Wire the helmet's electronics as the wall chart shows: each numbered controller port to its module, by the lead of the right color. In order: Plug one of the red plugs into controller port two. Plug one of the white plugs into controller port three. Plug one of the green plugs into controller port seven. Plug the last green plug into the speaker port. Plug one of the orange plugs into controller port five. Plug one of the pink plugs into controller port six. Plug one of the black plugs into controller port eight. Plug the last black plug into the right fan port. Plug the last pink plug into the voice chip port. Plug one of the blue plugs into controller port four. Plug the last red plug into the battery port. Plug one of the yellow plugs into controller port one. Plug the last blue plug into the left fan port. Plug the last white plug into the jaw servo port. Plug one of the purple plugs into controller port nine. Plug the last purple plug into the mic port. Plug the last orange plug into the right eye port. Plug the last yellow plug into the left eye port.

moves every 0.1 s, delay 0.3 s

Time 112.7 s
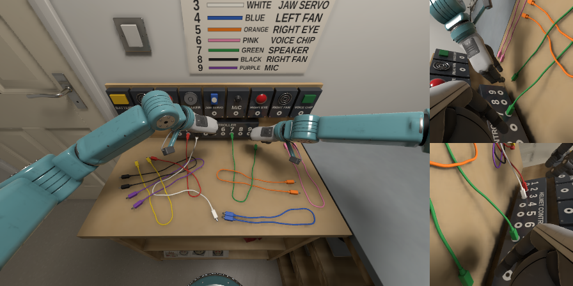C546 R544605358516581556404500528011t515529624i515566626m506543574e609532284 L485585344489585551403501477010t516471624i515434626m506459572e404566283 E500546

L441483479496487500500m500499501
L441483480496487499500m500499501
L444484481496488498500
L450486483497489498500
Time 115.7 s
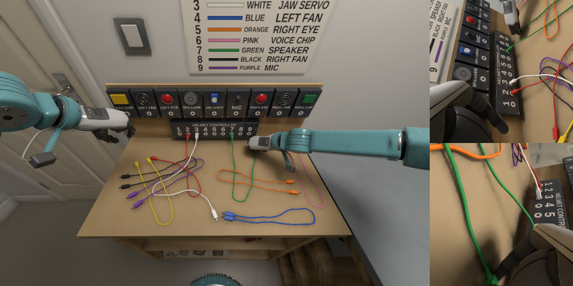C546 R544616358515580559403500525001t515534625i516558627m506543574e608542284 L433570325476591535418500442011t516471624i515434626m506457574e373551253 E500546

Rm500500497
Rm500500497
Rm500500497
hold
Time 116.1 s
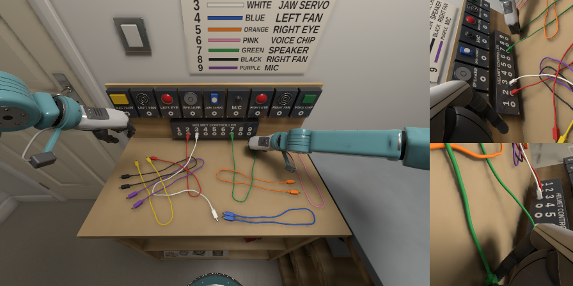C546 R544616358515580559403500525000t515536624i516557626m506544570e608542284 L433570325476591535418500442011t516471624i515434626m506457574e373551253 E500546

Rt503526489m500500497
Rm499495500
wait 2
Rm500497503
hold
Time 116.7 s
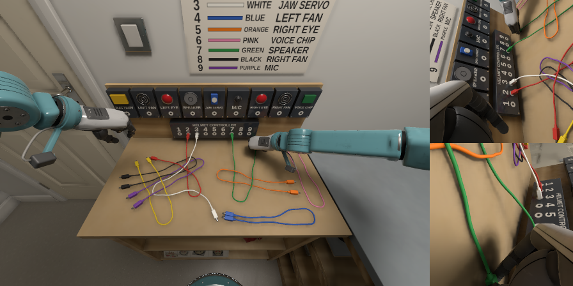C546 R544616358515580559403500525000t515536624i516557626m506540568e608542284 L433570325476591535418500442011t516471624i515434626m506457574e373551253 E500546

Rm500497503
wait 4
R501491500
R499478499
R490460499500499500500
R479452496500497500500
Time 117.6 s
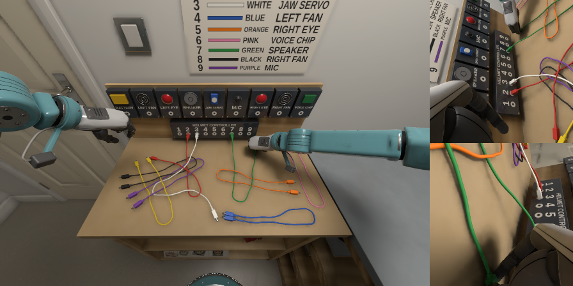C546 R544616358515580558403500525000t515536624i516557626m506536572e608541284 L433570325476591535418500442011t516471624i515434626m506457574e373551253 E500546

R462458492500496500500e486471509
R449471489500495500500e477482515
R441478489500493500500e469487519
R439481488500493500500e466490519
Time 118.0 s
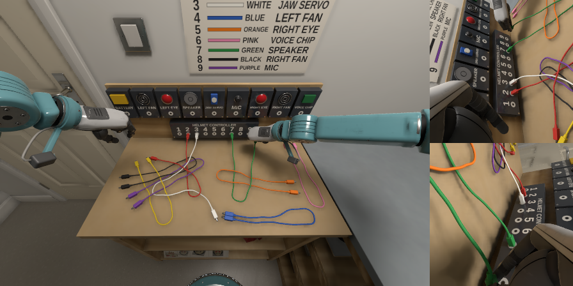C546 R538599357514579559403500523000t515536624i516557626m506536572e606528286 L433570325476591535418500442011t516471624i515434626m506457574e373551253 E500546

R438482487501493500500e463492518
R439483488501493500500e461491516
R439482489500493500500e457489514
R440483490500494500500e456489511
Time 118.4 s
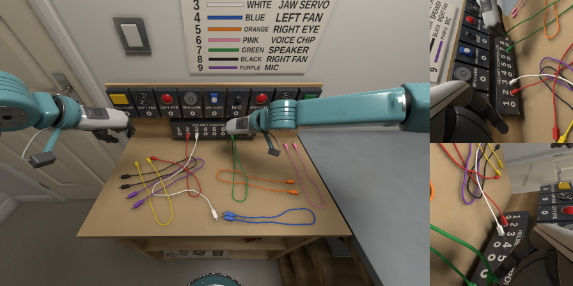C546 R513589351508580560401500513000t515536624i516557626m506536572e592523293 L433570325476591535418500442011t516471624i515434626m506457574e373551253 E500546

R446483498501494500500e456490508
R456484507500495501500e459491505
R474490515500497501500e474495502
R491495517e487499501
